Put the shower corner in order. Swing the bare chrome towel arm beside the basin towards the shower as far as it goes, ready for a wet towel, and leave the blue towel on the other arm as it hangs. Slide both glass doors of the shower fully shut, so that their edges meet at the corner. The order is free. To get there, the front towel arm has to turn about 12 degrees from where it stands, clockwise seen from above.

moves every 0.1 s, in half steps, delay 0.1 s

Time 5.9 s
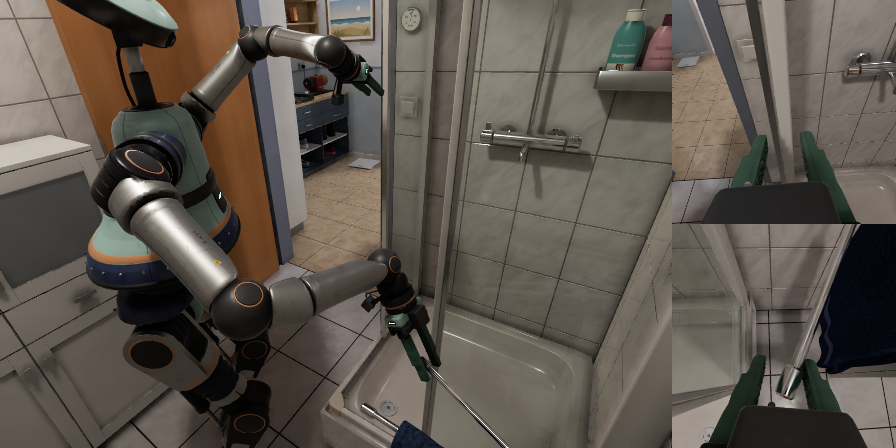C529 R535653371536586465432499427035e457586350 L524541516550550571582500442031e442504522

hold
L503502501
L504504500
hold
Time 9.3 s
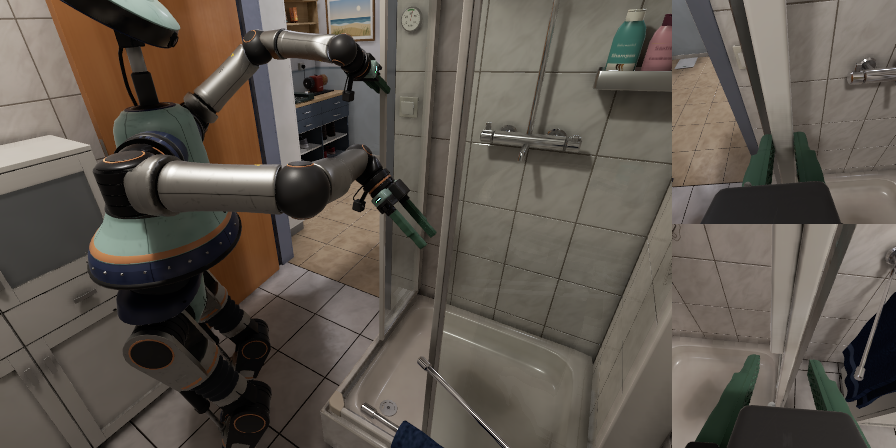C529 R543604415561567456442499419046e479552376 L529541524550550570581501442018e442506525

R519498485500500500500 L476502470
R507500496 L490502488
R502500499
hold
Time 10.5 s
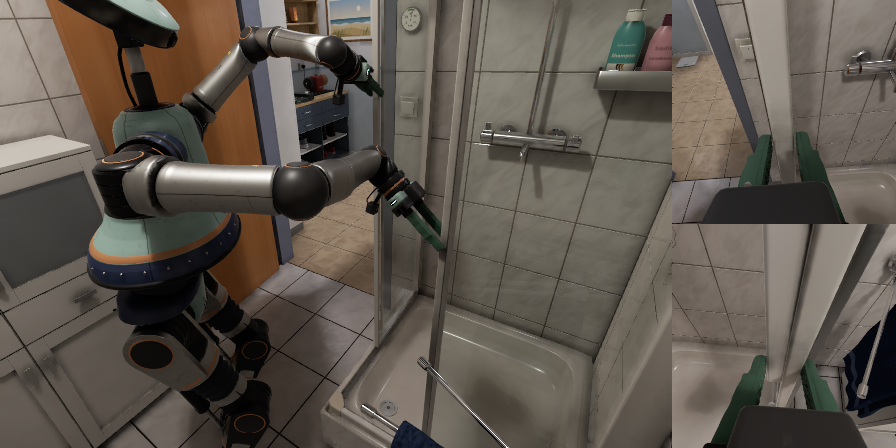C529 R549604411560567457442499418033e479552375 L524541517550550570581501442022e442504523

R494500502
R478500514 L498498501499508498500
R456500528 L497498499499520498500
R427500549 L494498502500528500500
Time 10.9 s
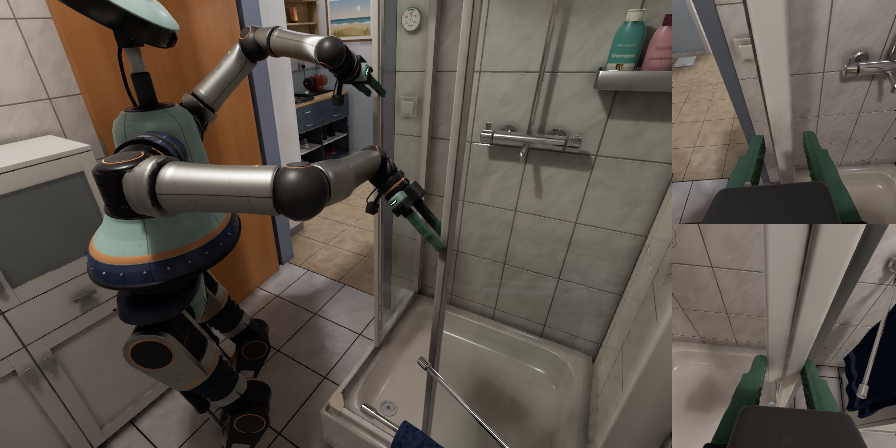C529 R549604412561567457442499418033e479552375 L524541517552550569580500440036e441504525

R408500564 L489496502500534500500
R403500567e507482541 L490496499499536498500e480498536
R406500565e506460551 L491496501499536498500e463498557
R408500564e504450562 L491500501500536500500
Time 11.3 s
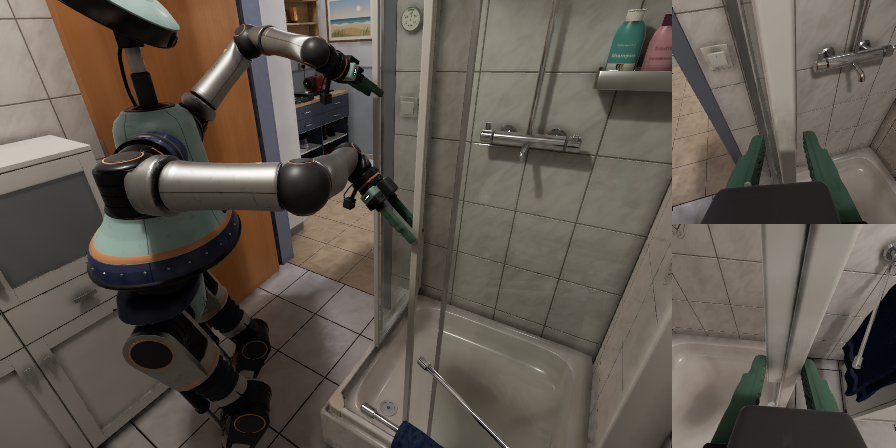C529 R534604422561566456442500418033e480550380 L523541516567550555564500423036e434502535

R408500564e500448567 L489498502500536500500
R404500566e495448577 L492498503500536500500
R406500565e488446581 L494498506499536498500
R406500565e479444587 L494500506499536498500
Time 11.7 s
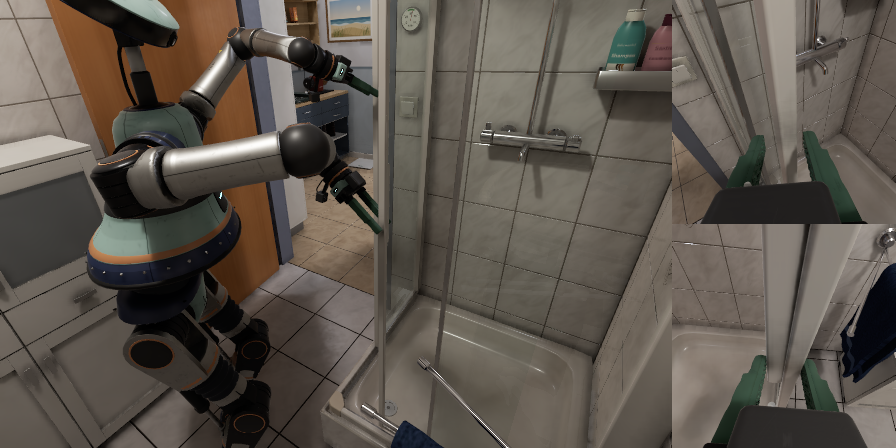C529 R517604434561566456442500419033e480540393 L522541516579550535540500408036e426504548

R404500566e471446592 L494498506500536500500
R404502566e463454595 L494498506500536500500
R407502562e466474584 L494498506500536500500
R418502554 L496500505500536500500
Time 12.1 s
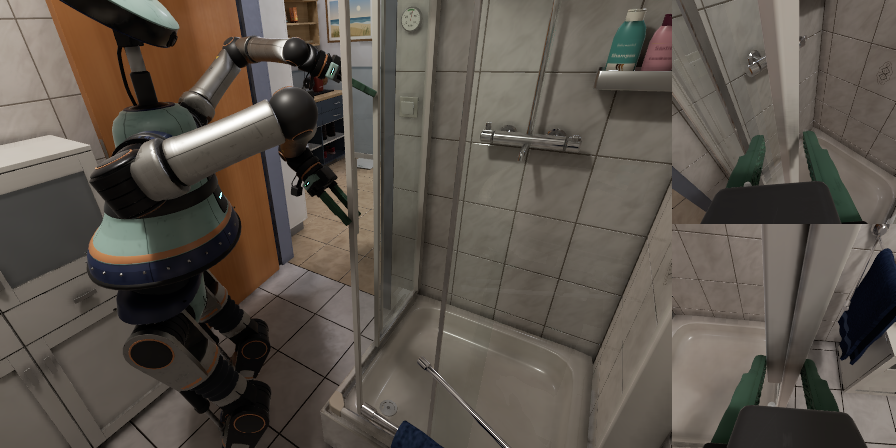C529 R500604447561566456442500419033e474529412 L521541517586550512514500401036e418511560

R434502542 L498498504499536498500
R457502525 L499498506499538498500
R472502516 L499500506502538499500
R479502511 L499500506502536499500
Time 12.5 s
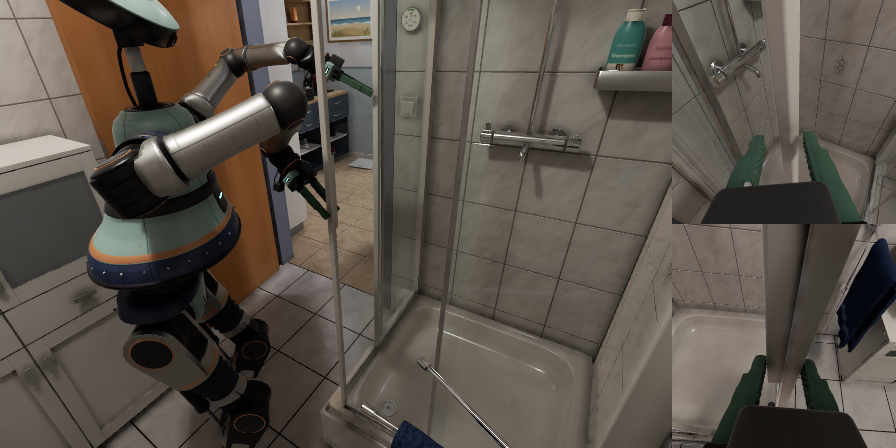C529 R488604455561566456441500419033e470528422 L521541518586550488487499401036e412519568

R479502511 L498498504502534499500
R479502511 L497496507501526497500
R480502510 L497496502499516498500
R482502509 L498498494500512500500e512528507
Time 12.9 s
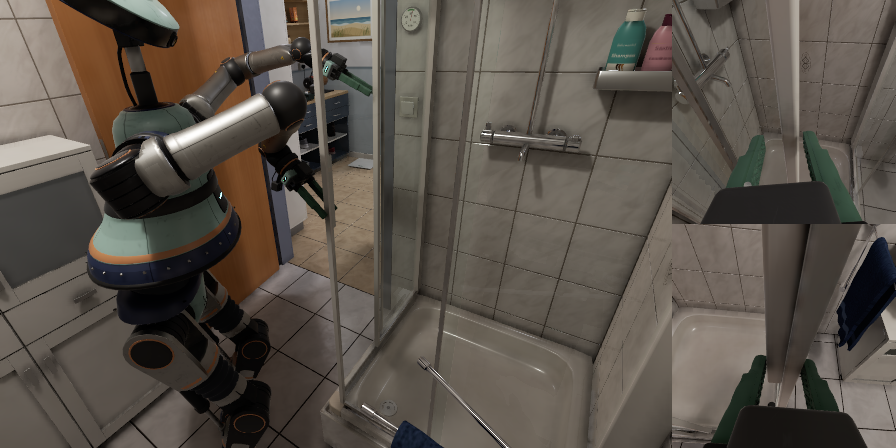C529 R487604456561566456441500419033e470529423 L521541519581550470465500406036e410525571

R482502509 L498500497500512500500e525558510
L496502509e518556510
Le508528505
L495496503
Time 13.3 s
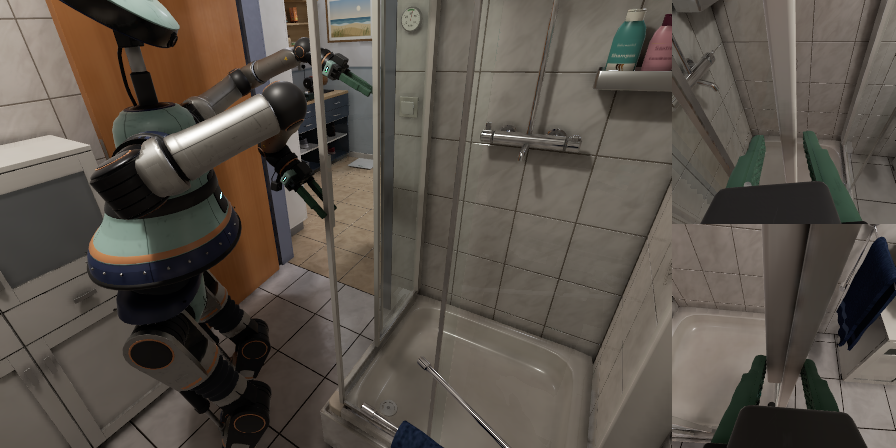C529 R487604456561566456441500419033e470529423 L521542519578550462457499410036e414534573

hold
L497498502500500500500
hold
L498498497500500500497
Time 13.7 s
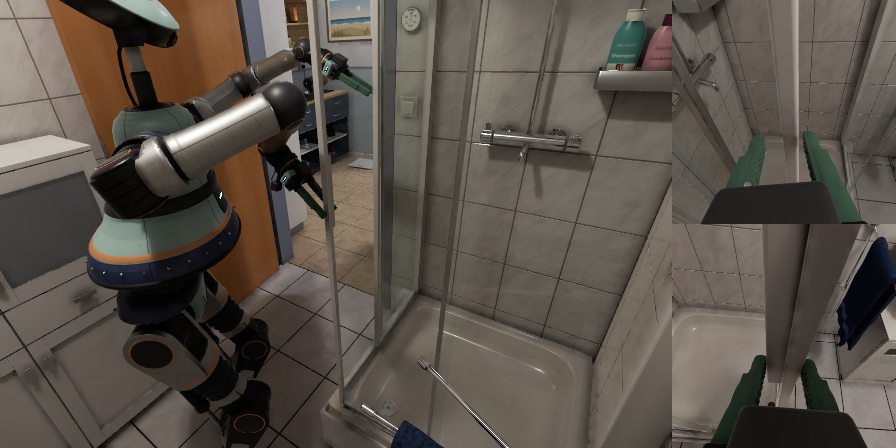C529 R487604456561566456441500419033e470529423 L521541520578550462457499410036e414535573

L506500487502500499497
L510500479503500501500
L506500487
hold
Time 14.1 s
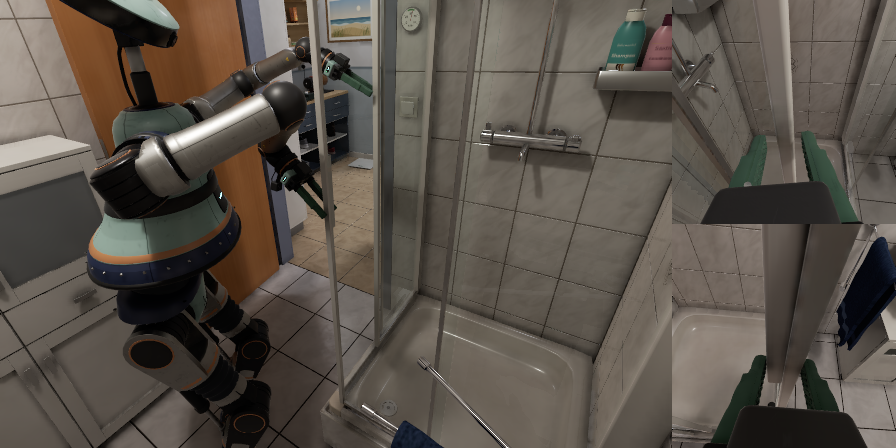C529 R487604456561566456441500419033e469529423 L523541517578550463457500410033e416534572

hold
R480502510499500503517 L497498502499500498467
hold
hold
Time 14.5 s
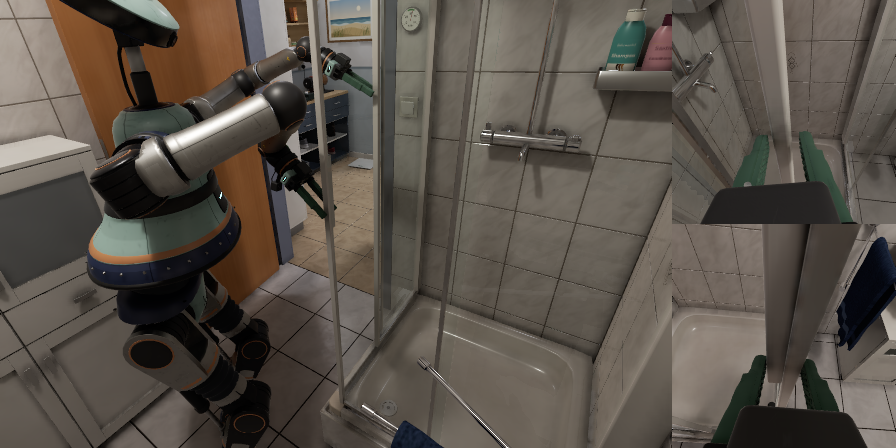C529 R486604456561566456442500419035e469529424 L523541517578550463457500410024e417534572

R499500498501500502500
R494500499501498502530 L495500492
R474502507501494502500 L481500474
R451508505502488503500 L464500452
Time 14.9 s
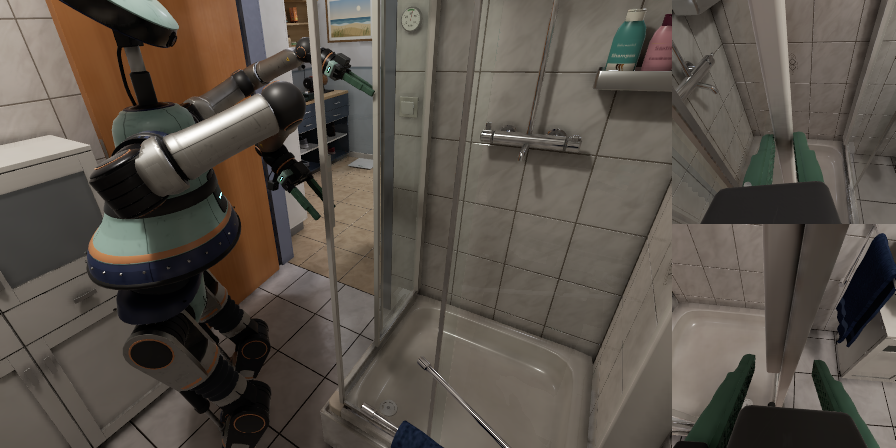C529 R484604457560567457442499418059e469529424 L523541517579550463457501410017e416534572

R442524476502486503500 L444500424499502503500
R446538442503486505500 L434502407
R466544424503488505500 L430502402
R486540419502492503500 L431502404e505472490
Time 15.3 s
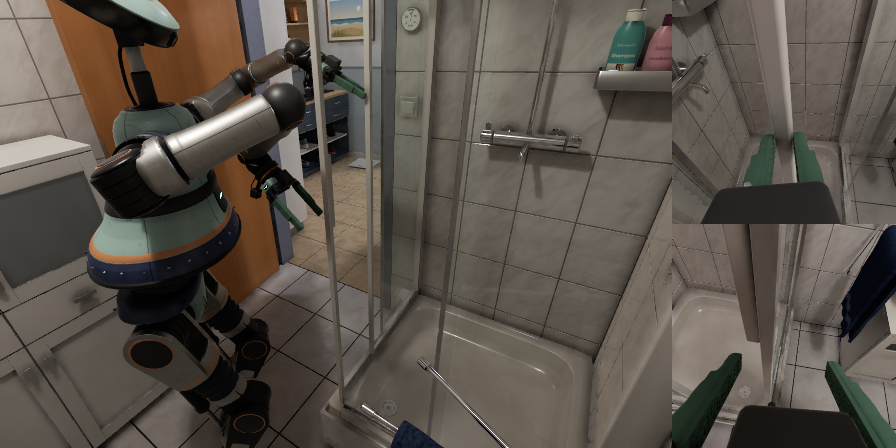C529 R473609453562569464451499413080e470530424 L515541505579549464458501409017e415532572

R512536414 L433502405
R531530411502500503500 L431504407500504504500
R539528409 L430504405
R540526410 L430504405
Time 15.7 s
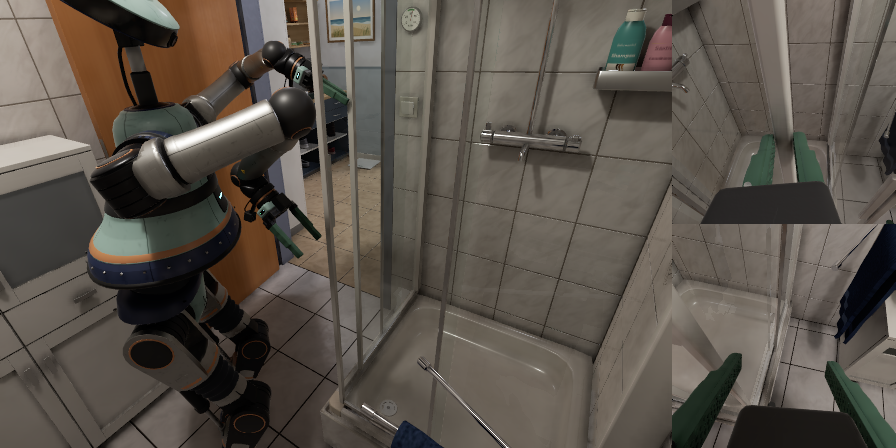C529 R474616437562571467454499411080e475530411 L504541490579549464458501409017e418526569

R541526412501500502500 L431504407
R539524413 L433506410
R532520427501500502500e504516410 L442506421e526454452
R525516446e503530412 L453506437
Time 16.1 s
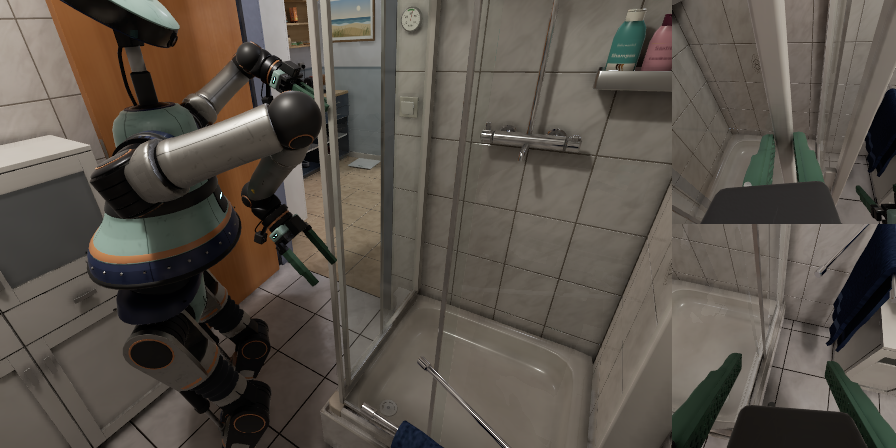C529 R484623415561573468454499411080e477529393 L490541470579549464458501409017e425518561

R513510468e500522448 L471506462
Re499510484 L482506479
L490506488
L489506486
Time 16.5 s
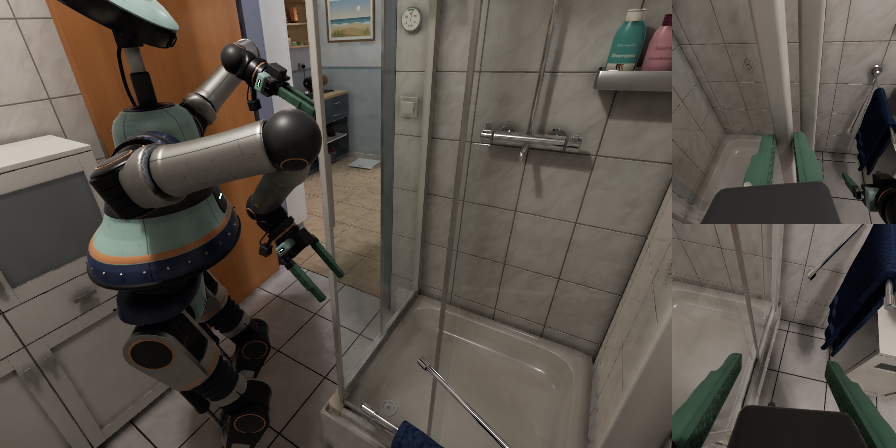C529 R487626408560573468454499411080e478534381 L484541462579549463457501410017e427512555

L486506483
L485506481
hold
hold
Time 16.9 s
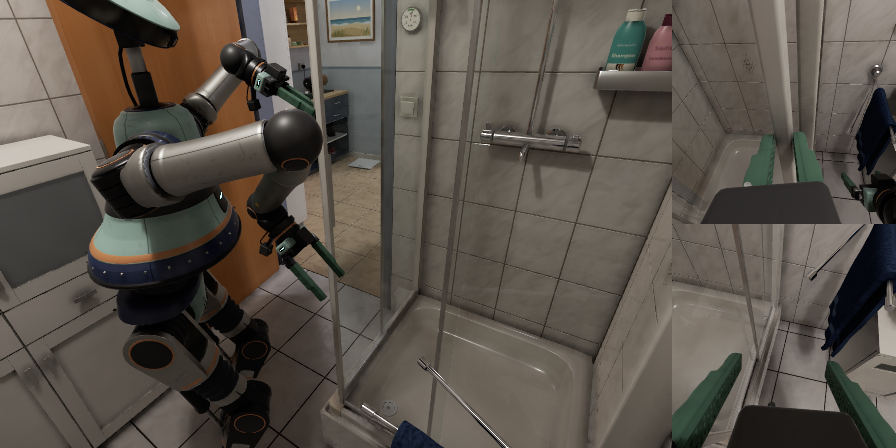C529 R487625408560573468454499411080e478534381 L484541462579549463457501410017e427512554

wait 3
R498498494
hold
hold
R498500497 L497498495500500500500
hold
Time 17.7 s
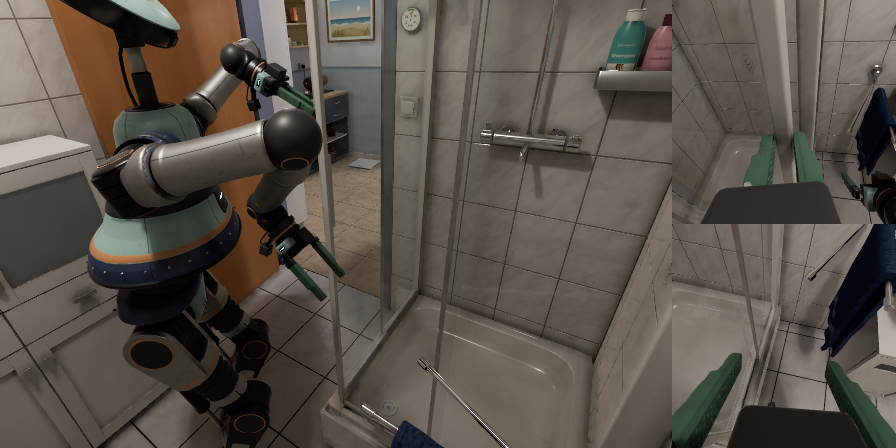C529 R487625408560573468454499411080e477534380 L484541462579549463457501410017e427512554

hold
hold
hold
L499500498
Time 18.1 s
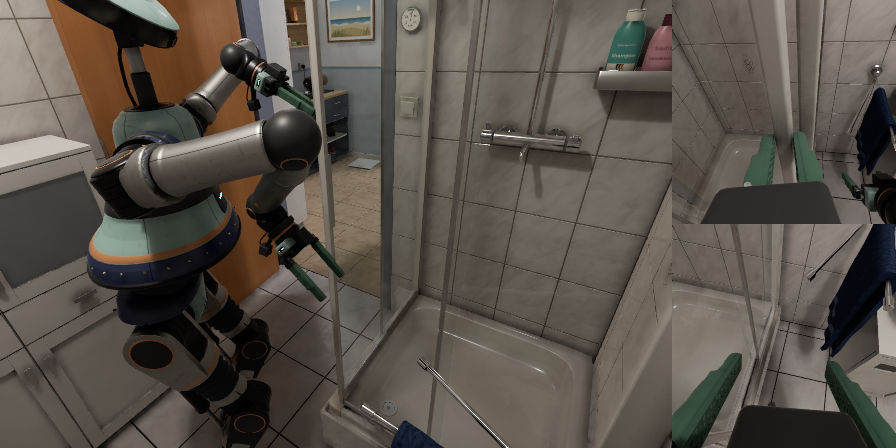C529 R487625408560573468454499411080e477534380 L484541462579549463457501410017e427512554

hold
hold
hold
L499500498500500500519
hold
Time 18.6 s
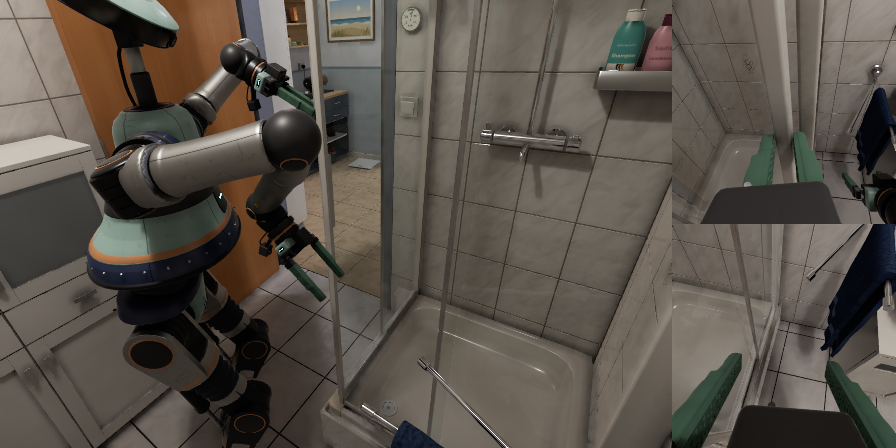C529 R487625407561573468454499411080e477534380 L484541462579549463457501410017e427512555

hold
hold
L495498503501500502540
L474494512499502503540
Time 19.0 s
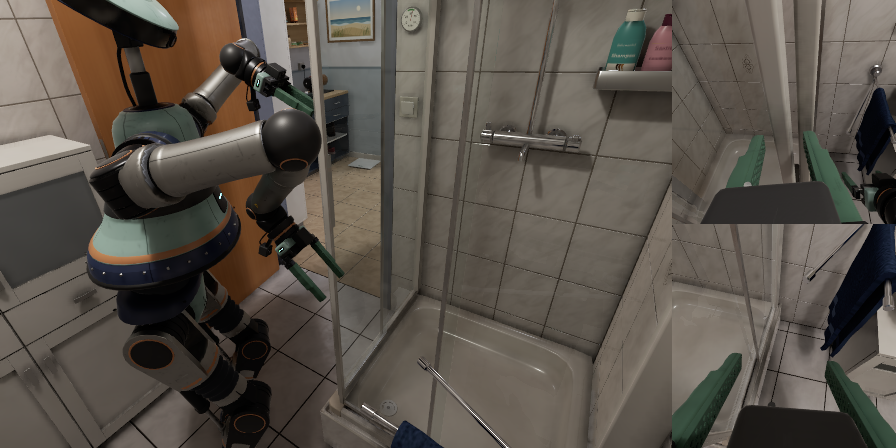C529 R487625407561573468454499411080e477534380 L483541462579549463457501410036e427512554

L456488528499502503535
L447478551
L449472561
L456476557
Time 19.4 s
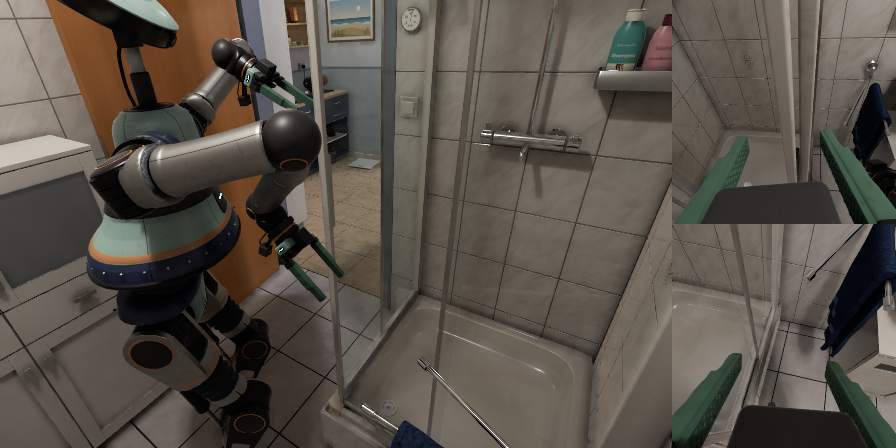C529 R487625407560573468454499411080e477534380 L476538468578550463457500410072e420514561

L469484544
L483492522500500500500
hold
hold
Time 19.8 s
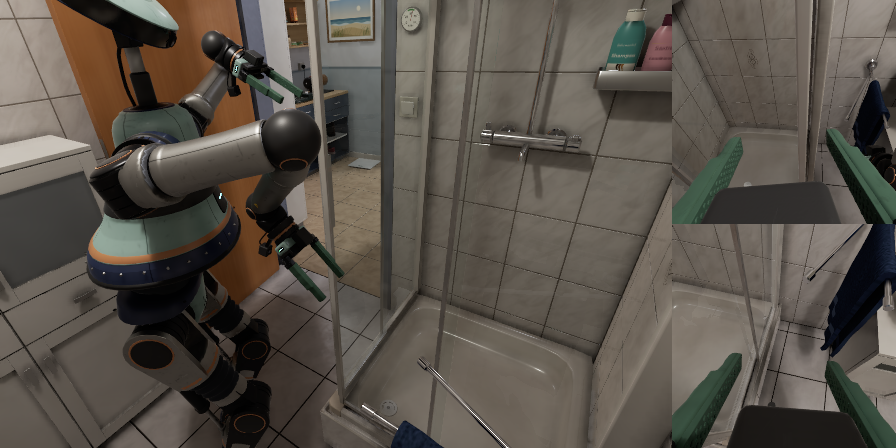C529 R487625407561573468454499411080e477534380 L469534477578550463457500410080e410518568

hold
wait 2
L500498500
hold
hold
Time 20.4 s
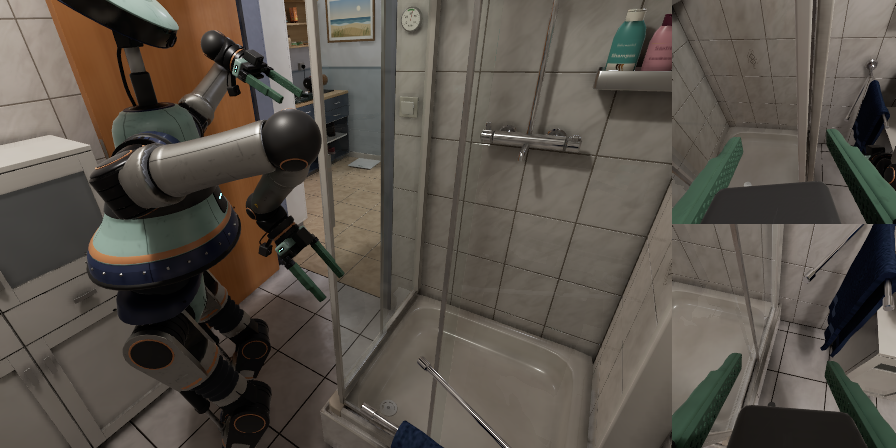C529 R487625407561573468454499411080e477534380 L468534477578550463457500410080e410518568

hold
hold
hold
hold
